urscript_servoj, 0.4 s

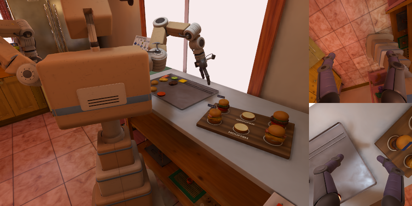R joints 116 15 74 131 69 10 -54, 107 -612 149, -7 -30 -95, -98 18 1, 85, tips 0 -51 146, 0 50 146. L joints -23 136 38 115 -74 38 -124, 330 370 209, 0 0 -100, 0 -100 0, 126, tips 0 75 146, 0 -74 147. Torso joints 481. Base. Camera -811 -58 572, 85 -20 -49, -26 -97 -5
servoj([2.0298, 0.2644, 1.2911, 2.2827, 1.1988, 0.1713, -0.9471]) # right
rq_move(83) # right
set_thumb([0.000, -0.051, 0.146]) # right
set_index([0.000, 0.050, 0.146]) # right
servoj([-0.3943, 2.3754, 0.6562, 2.0083, -1.2832, 0.6712, -2.1703]) # left
rq_move(0) # left
set_thumb([0.000, 0.075, 0.146]) # left
set_index([0.000, -0.074, 0.147]) # left
set_torso([0.481])
set_base([0.000, 0.000, 0.0000])

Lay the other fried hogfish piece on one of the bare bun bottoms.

servoj([1.9520, -0.0043, 1.4381, 2.3126, 1.2056, 0.0714, -0.9410]) # right
rq_move(82) # right
set_thumb([0.000, -0.052, 0.146]) # right
set_index([0.000, 0.051, 0.146]) # right
servoj([-0.3924, 2.3740, 0.6560, 2.0091, -1.2841, 0.6725, -2.1710]) # left
